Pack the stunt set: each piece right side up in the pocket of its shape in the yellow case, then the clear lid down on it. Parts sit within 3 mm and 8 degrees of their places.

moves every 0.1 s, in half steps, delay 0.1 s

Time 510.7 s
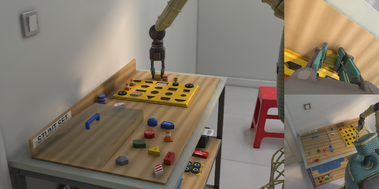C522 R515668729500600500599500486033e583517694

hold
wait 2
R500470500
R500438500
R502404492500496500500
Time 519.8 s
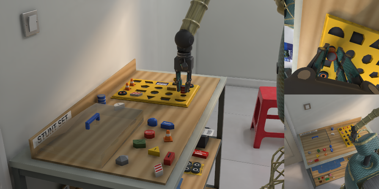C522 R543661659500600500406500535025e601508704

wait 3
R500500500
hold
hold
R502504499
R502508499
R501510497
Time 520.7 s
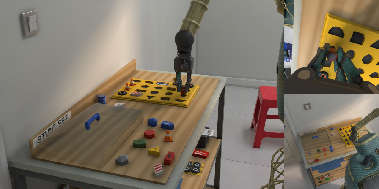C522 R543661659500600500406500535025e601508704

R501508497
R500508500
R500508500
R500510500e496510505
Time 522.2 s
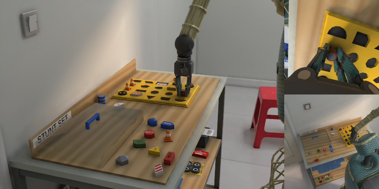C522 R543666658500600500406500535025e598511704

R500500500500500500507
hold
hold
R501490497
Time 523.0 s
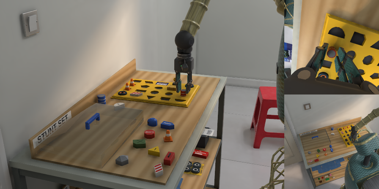C522 R543657658500600500406500535032e606505705

R431438477500510500500e489490483
R393474465499516498505e438508461
R379494460499522498500e417520450
R380498459500526500500e418522448
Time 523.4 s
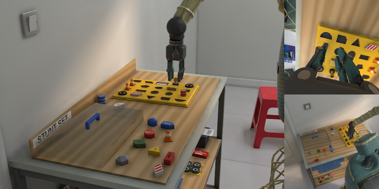C522 R526645653500600500410500543037e598505699

R384496461501526502500e420526446
R381498461501528502500
R380502459498528501500
R380506459498528501500
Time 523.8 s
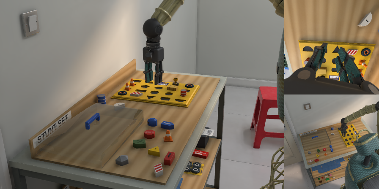C522 R501645645501600500420500561037e581511687

R384510461501526502500e425544441
R391518464501524502500
R403530469499520503500
R421540476499516503500
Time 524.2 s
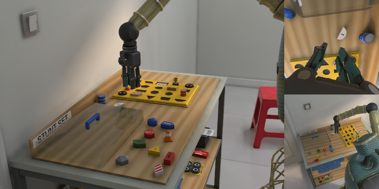C522 R480647638501600500431501573037e569519677

R447544483501512502500
R470542490501508502500
R488532496
R497518499
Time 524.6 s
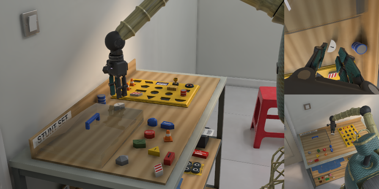C522 R467656634501600500439501579037e558530669

R501508502
hold
hold
R501524497501502502500e494514501
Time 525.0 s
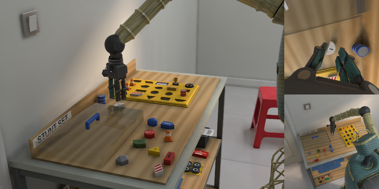C522 R467658634500600500439500579037e558530669

R500548496
R501552497500502500500
R499536498500502500479
R502518499
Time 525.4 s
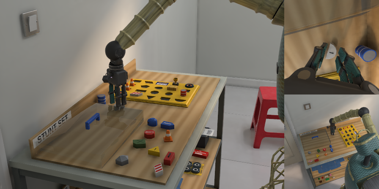C522 R467667633500600500440500580037e555536668

hold
hold
hold
hold
R507474500500490500500
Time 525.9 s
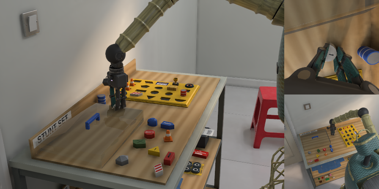C522 R467668633500600500440500580025e555536668

R521448503500476500500
R557440509500452500500
R592452516500428500500e562454572
R604470515500414500500e565466582
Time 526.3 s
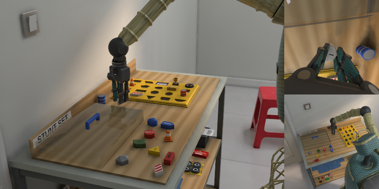C522 R475659635499600501422499562025e564526677

R599484516499410498500e559482579
R594494515501410497500e553492570
R590498512501410497500e551500567
R588500513502412499500e550506565
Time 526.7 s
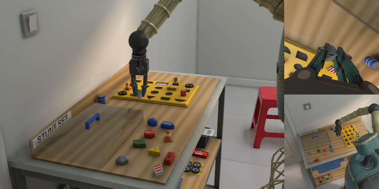C522 R496655638499600500400499500025e576523692

R589500515502412499500
R591502514499410498500
R594502515499412498500
R598506514502416499500e557508557
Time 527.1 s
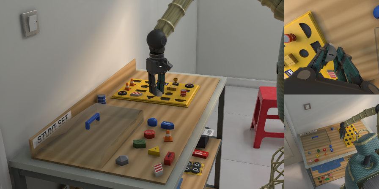C522 R516656641499600500421499439025e589524705

R598510514502424499500e554510553
R583516512501442497500e543512542
R560520510501462497500
R532522506502480499500
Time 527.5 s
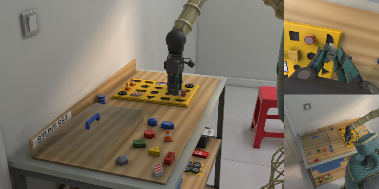C522 R535658644500600500460500408025e598526714

R510520501500492500500
hold
hold
R500500500
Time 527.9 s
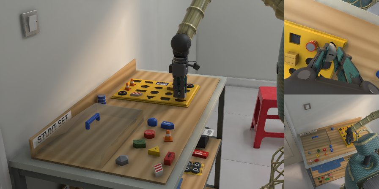C522 R537661644500600500466500406025e597527715

hold
hold
R501504497
R501508494
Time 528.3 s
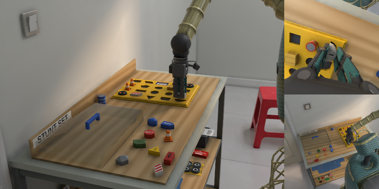C522 R537662644500600500466500406025e597527715

R500510496
R499510498
R500510500
R500508500
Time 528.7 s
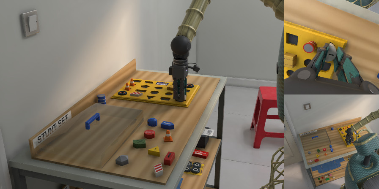C522 R537664644500600500466500406025e596528714

R500508500
R500508500
R500510500
R500508500
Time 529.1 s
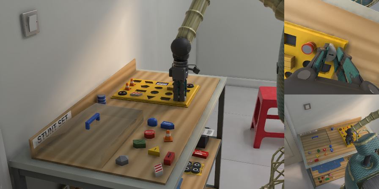C522 R537666644500600500466500406025e595529714

hold
hold
R500502500500500500510
R500502500500500500507
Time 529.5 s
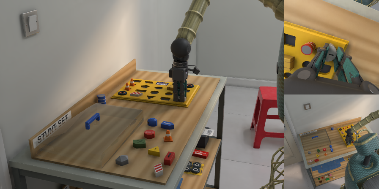C522 R537667644500600500466500406028e594529714

hold
R501500497
R501484497e510496505
R499456498e524482509
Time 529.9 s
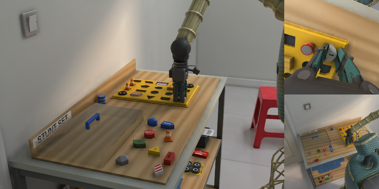C522 R537666644500600500466500406032e595529714

R492446472500502500500e507472489
R479458421500504500500e459472450
R466478382500506500508e423480421
R461488369500506500500e412486408
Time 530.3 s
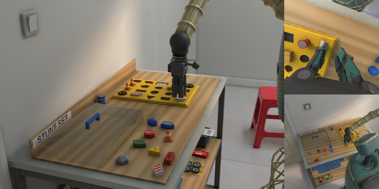C522 R533657630500600500463500407032e588523705

R462496371500508500500e412496404
R466498373500508500500e418500403
R464502378498508501500e426504404
R466504385498506501500e437508410
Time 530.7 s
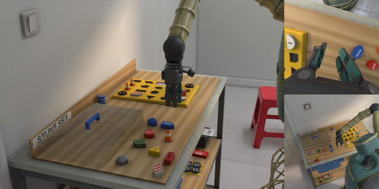C522 R526656606500600501459501409040e574522689

R472506402498504501500e447512422
R477508422498504501500e459514438
R483510447
R492510468
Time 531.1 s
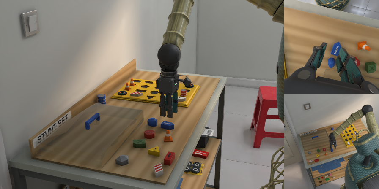C522 R520658585500600501456500410040e561525669

R496508486
hold
R500502500
hold
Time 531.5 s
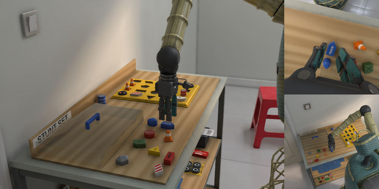C522 R520659583500600500456500410040e560525668

hold
R503522501500504500500
R503542501
R502544499
R500532500500502500480
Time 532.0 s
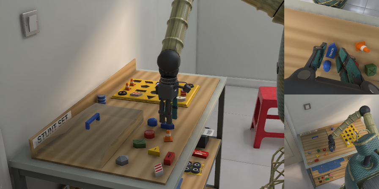C522 R520664584500600500454500411040e558527666

R500518500
hold
hold
hold
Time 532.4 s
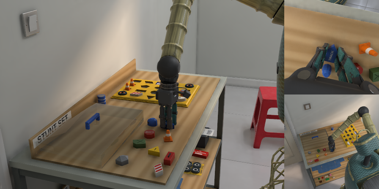C522 R520668584500600500453500412029e557530665

hold
R500472500e510490513
R499444506500502500500e523474521
R493428530500514500500e538462538
R486432561499532498500
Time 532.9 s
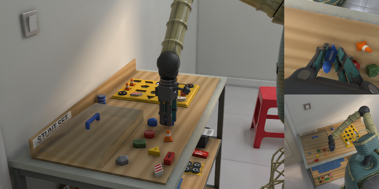C522 R520661585500600500452500412029e561525669

R475452593499548498500
R469476613500562500500e549478564
R467490622502572499500e544486560
R467496622502578499500e541486547
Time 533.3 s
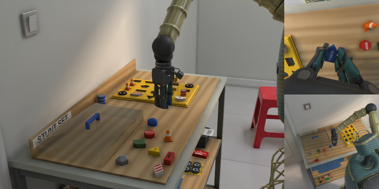C522 R515652602500600499426499432029e570520680

R467498617500582500500e538486538
R468500612500584500500e533486531
R471500608502584499500e528488525
R471500605502584499500e524490520
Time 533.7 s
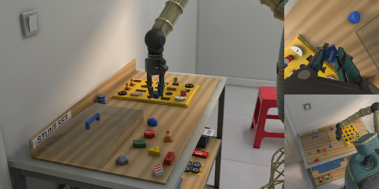C522 R507652630500600499400500494029e580517691

R470498603503584501500e521488515
R473498604503584501500
R475500603500584500500
R472500602500584500500
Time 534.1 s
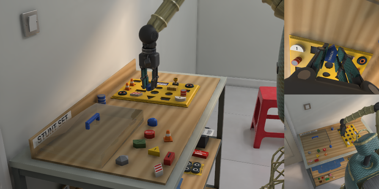C522 R502651653500600500416500554029e584516695

R470500606502584499500e507500507
R469500609502584499500e505504508
R469500613501584502500e504508510
R470500618501582502500e499512510
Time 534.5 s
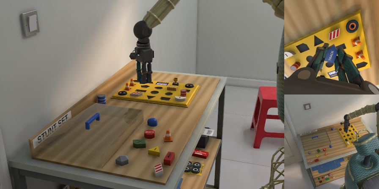C522 R495652676500600499465501594029e585517697

R468502619502574499500e495518510
R467504617502568499500e490526511
R470510606503556501500
R477516592501542502500
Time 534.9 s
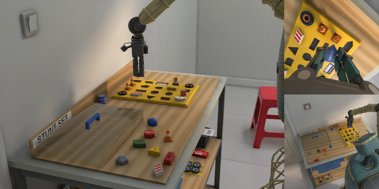C522 R488652702501600499518500598029e584523700

R485530556501526502500
R494544525
R498538504502502499500
R499522498
